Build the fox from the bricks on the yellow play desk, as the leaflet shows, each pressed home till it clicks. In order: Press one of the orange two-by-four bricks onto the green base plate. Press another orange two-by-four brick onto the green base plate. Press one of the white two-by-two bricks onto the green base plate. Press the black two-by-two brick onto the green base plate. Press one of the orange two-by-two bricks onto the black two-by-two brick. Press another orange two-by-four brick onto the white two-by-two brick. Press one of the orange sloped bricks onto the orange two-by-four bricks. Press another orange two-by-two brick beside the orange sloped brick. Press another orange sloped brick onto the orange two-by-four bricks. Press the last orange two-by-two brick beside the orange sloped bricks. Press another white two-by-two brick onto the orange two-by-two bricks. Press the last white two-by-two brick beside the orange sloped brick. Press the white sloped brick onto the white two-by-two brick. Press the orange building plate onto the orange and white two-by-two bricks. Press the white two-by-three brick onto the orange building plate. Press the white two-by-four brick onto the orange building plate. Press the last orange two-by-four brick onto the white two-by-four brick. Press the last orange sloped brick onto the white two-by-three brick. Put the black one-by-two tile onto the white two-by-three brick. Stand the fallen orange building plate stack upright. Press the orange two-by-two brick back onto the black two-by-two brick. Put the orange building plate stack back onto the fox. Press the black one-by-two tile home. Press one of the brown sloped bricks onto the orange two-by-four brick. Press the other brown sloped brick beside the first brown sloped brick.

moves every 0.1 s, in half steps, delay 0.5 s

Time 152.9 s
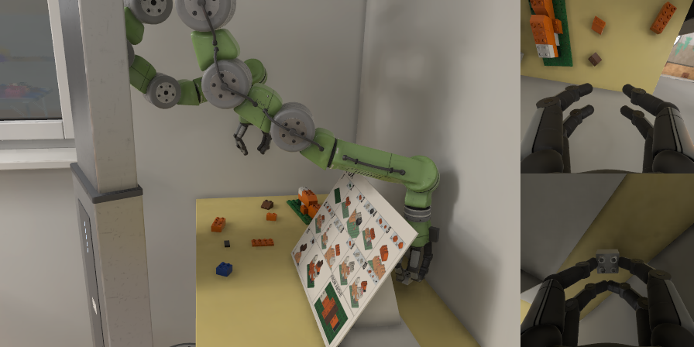C519 R592649503503600497566500575025t518481646i518521646m482505641r482495641e517564510 L495613639500600501404500473042t518529646i518471646m482472646r482529646e428560602

R478428600
R478428600
R477428598e500462534 Le503496501
R477430598503498501500
R473438599503490501500
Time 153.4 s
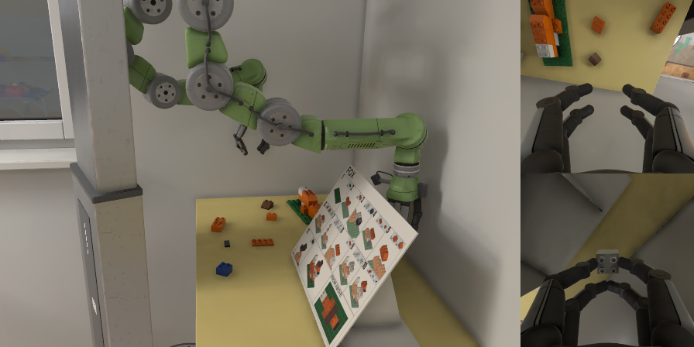C519 R588628522504600496566500575025t518481646i518521646m482505641r482495641e509563516 L495613639500600501404500473042t518529646i518471646m482472646r482529646e428560602

R469450598501478502500
R460470597501458502500
R451490596503438503500
R446504593502424506500
R445514589502418506500
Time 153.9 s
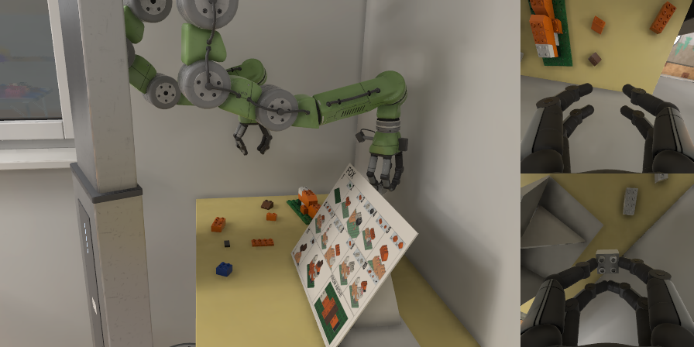C519 R582608548504600497565500576025t518481646i518521646m482505641r482495641e507557525 L495613639500600501404500473042t518529646i518471646m482472646r482529646e428561602

R449520584503424503500
R458528571501434504500
R471536547501456502500
R483538525503476501500
R492528509503490501500
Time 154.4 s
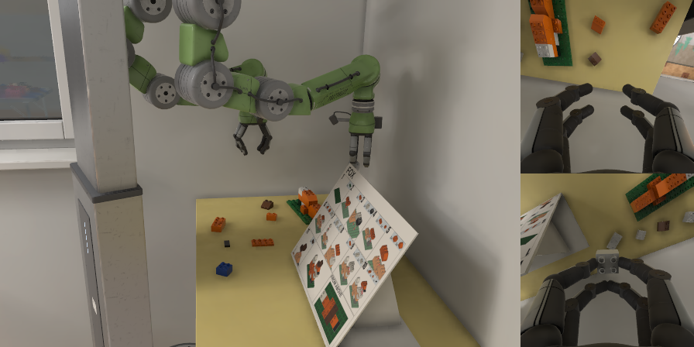C519 R570603575502600499518501598025t518481646i518521646m482505641r482495641e504553533 L495613639500600501404500473042t518529646i518471646m482472646r482529646e428561602

R498516501
hold
hold
hold
hold
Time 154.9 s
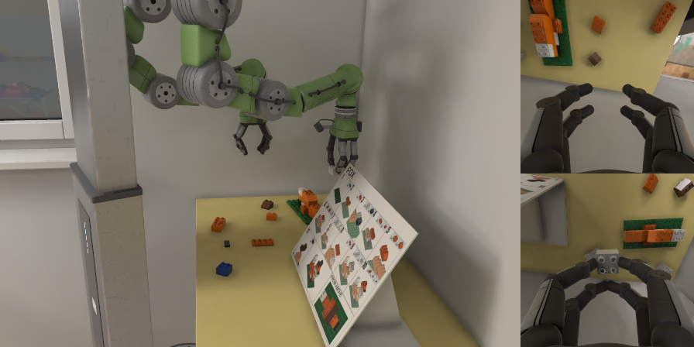C519 R561611588500600500475500597025t518481646i518521646m482505641r482495641e502554539 L495613639500600501404500473042t518529646i518471646m482472646r482529646e428561602

R500508500e503492501 L500510500e506498504
R499522498e503500501 L499522498e505506503
R499528498e503508501 L497528499e505510503
R497526499e503512501 L497526499e503512503
R498520501e503512501 L497522499500500500500e505512503
R498520501e503512501 L497522499e505512503
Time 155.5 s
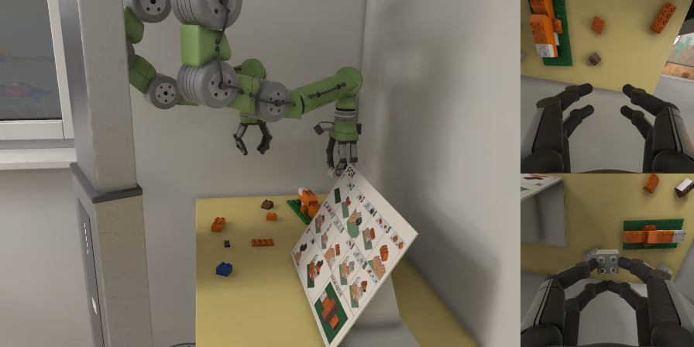C519 R561612589500600500474500597025t518481646i518521646m482505641r482495641e502555539 L495613639500600501404500473042t518529646i518471646m482472646r482529646e428561602

R499520498e503512503 L499520498e505512503
R499520498e503512501 L499520498e505512503
R499520498e503510501 L499520498e505512503
R500520500e503510503 L497520499e505510503
R500520500e503510503 L497520499e503510503
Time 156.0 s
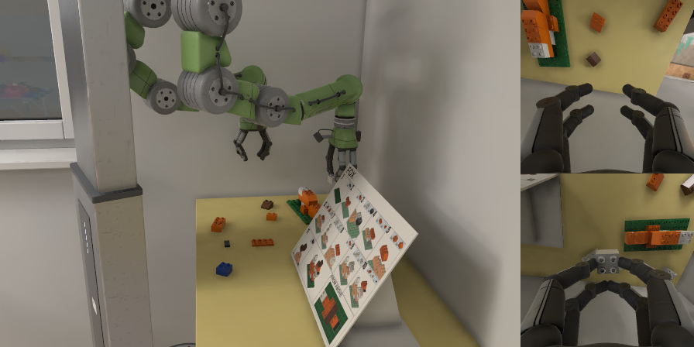C519 R561618589500600500474500597025t518481646i518521646m482505641r482495641e502559539 L495618639499600501404499473042t518529646i518471646m482472646r482529646e428565602

R498516501e503510501 L497518499e505510503
R497518499e501510502 L500518500e505510503
R499518498e503510501 L500518500e505510503
R499520498e503510501 L497520499e505510503
R500520500e503510501 L497522499e503510501
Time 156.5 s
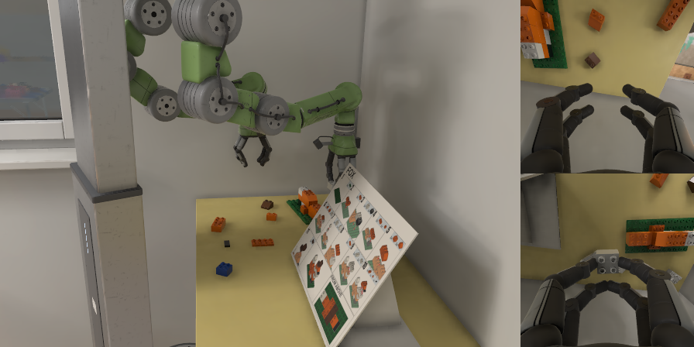C519 R561624589500600500474500597025t518481646i518521646m482505641r482495641e502564539 L495623639499600501404499473042t518529646i518471646m482472646r482529646e428570602

R498518501e503510501 L499520498e505510503
R497518499e503510501 L499520498e505512503
R499518498e503510501 L499518498e505510503
R499520498e503510503 L497518499e505510503
R500518500e503510503 L498518501e505510503
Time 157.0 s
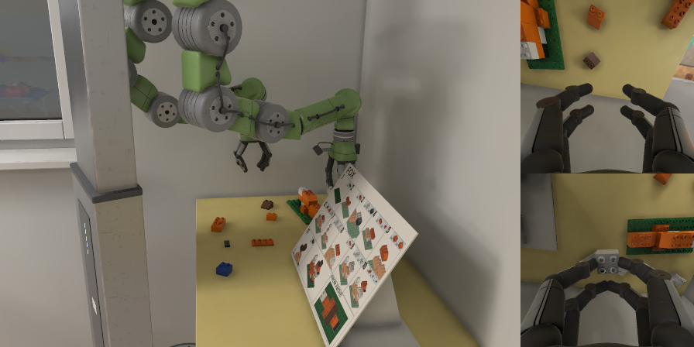C519 R561628589500600500474500597025t518481646i518521646m482505641r482495641e502569539 L495628639499600501404499473042t518529646i518471646m482472646r482529646e428575602

R498520501e503510501 L498520501e505510503
R500516500e503508501 L499518498e505510503
R499518498e503510501 L499520498e505510503
R499520498e503510501 L499520498e505510503
R497518499e503510501 L497518499e503508503
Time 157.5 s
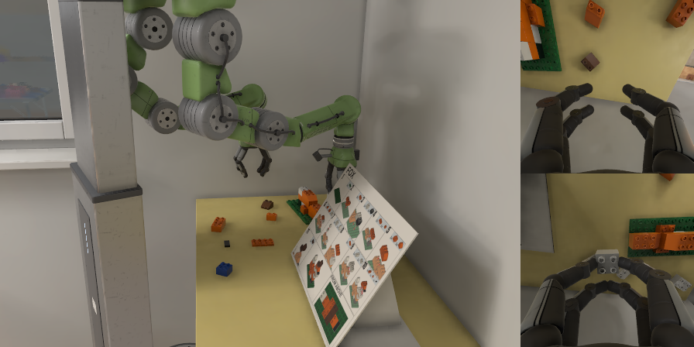C519 R561633589500600500474500597025t518481646i518521646m482505641r482495641e502573539 L495633639499600501404499473042t518529646i518471646m482472646r482529646e428579602

R498516501e503508501 L497516499e503508503
R500518500t501530485i499455472e503508503 L498518501e505510503
R499518498e503510501 L500520500e505510503
R499518498e503510501 L499518498e505510503
R498520501e503510501 L499518498e503510503
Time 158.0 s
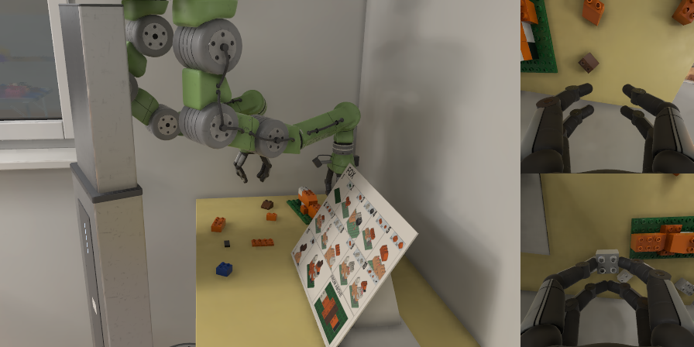C519 R561637589500600500474500597025t518481646i518521646m482505641r482495641e502578539 L495638639499600501404499473042t518529646i518471646m482472646r482529646e428584602

R498520501e503510503 L497520499e503510503
R499518498e503510501 L497520499e505510503
R499516498e503510501 L500518500e505510503
R500518500e503510501 L500518500e505510503
R500518500e503508503 L499518498e505510503
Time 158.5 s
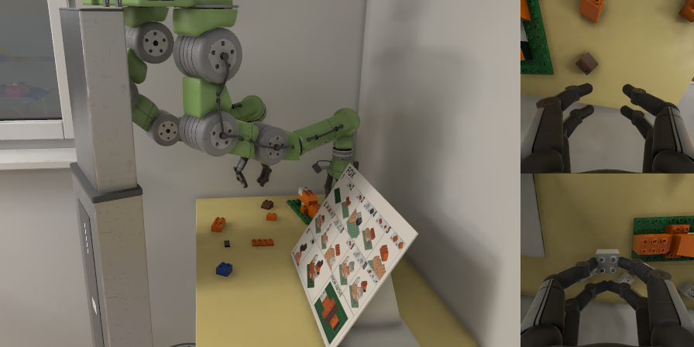C519 R561642589500600500474500597025t519481646i518521646m482505641r482495641e502582539 L495642639499600501404499473042t518529646i518471646m482472646r482529646e428589602

Re503504501 Le503506503
Re503500501 Le505500503
hold
hold
R498502501
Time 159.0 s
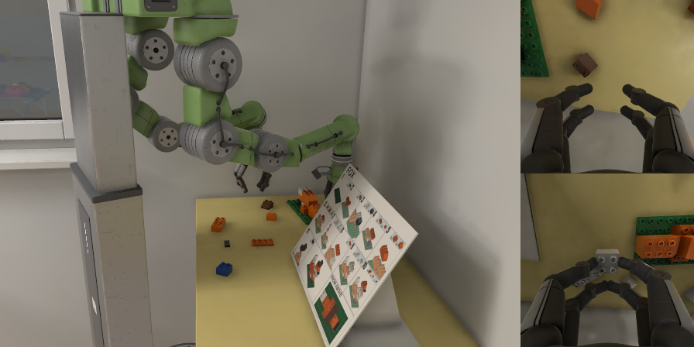C519 R561646589500600500474500597025t519481646i518521646m482505641r482495641e502587539 L495646639499600501404499473042t518529646i518471646m482472646r482529646e428593602

R497500503
R493494511499500498500
R485478530501500496500 L498502501
R474466549
R469466559501498496500
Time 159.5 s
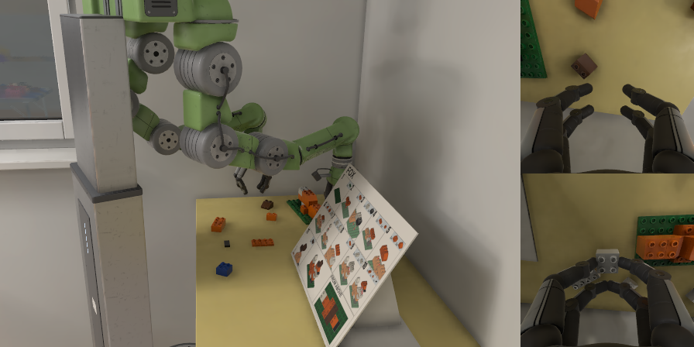C519 R561647589500600500474500597025t519481646i518521646m482505641r482495641e502589539 L495647639499600501404499473042t518529646i518471646m482472646r482529646e428595602

R469476559501498496500
R478498543
R488518523502500499500
R496520508
R498514501
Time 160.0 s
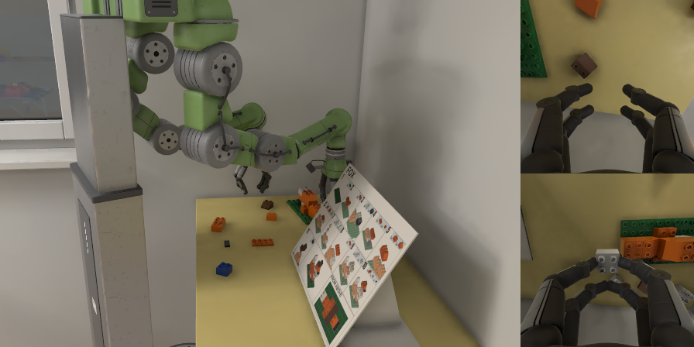C519 R557642597502600501474500596025t519481646i518521646m482505641r482495641e501587542 L495647639499600501404500473042t518529646i518471646m482472646r482529646e428595602

hold
hold
hold
hold
hold
